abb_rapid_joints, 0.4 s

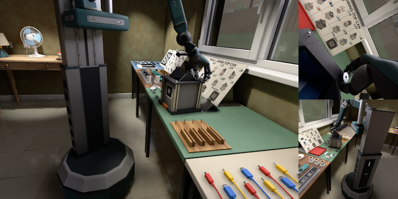R joints -40 66 92 -18 -29, 539 393 902, 29 -15 -95, 46 89 0, 28, tips 15 22 124, 24 65 125, 6 64 125. Torso joints 829. Base. Camera 959 -397 1095, -68 64 -36, 67 74 5
MoveAbsJ [-39.7,65.8,91.8,-18.5,-29.3], vmax, fine, tool0;
g_MoveTo 27.5;
Set_thumb [14.8,22.1,123.9];
Set_index [23.9,65.2,125.1];
Set_middle [6.4,63.9,125.4];
Set_torso [829.1];
Set_base [0.0,0.0,0.0];

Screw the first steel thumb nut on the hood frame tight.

MoveAbsJ [-39.7,65.8,91.9,-18.6,-29.1], vmax, fine, tool0;
g_MoveTo 2.0;
Set_thumb [17.3,45.6,117.9];
Set_index [22.5,54.6,122.1];
Set_middle [5.5,52.2,120.8];
